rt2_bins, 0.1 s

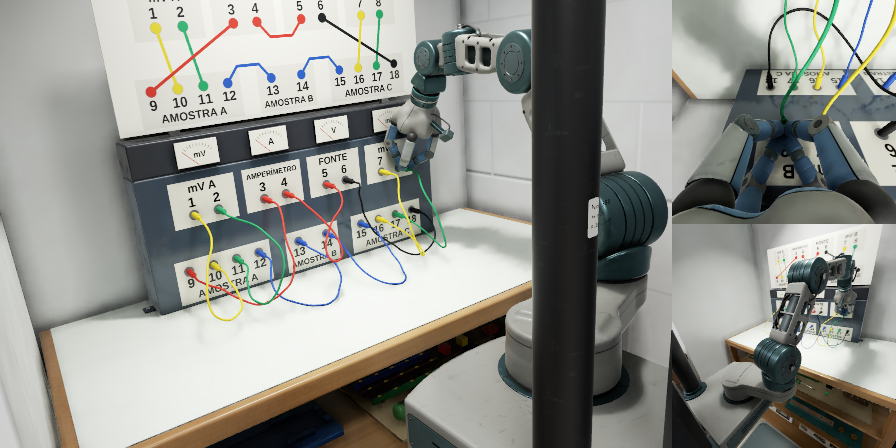R 665 -246 203, 50 -1 -87, 62 70 35, 2, tips 0 -13 157, 13 0 157, 0 9 155, -9 0 155. Base. Camera -341 549 441, 83 -49 -28, -53 -84 -10

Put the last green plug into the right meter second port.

0 130 128 128 128 128 128 255 128 128 128 128 128 128 128 128 128 128 128 128 128 128 128
